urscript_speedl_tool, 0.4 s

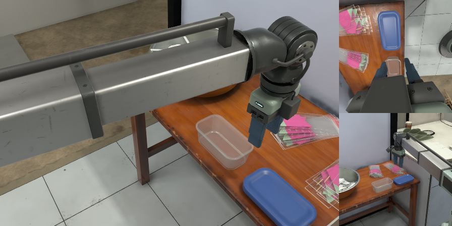R 198 496 476, 0 100 0, -76 0 -66, 50. Camera 687, 0 68 74, 100 0 0

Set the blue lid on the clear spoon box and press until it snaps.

speedl(in_tool([0.161, -0.116, 0.132, -0.01, -0.02, 0.25]), a=5)
rq_move(120)
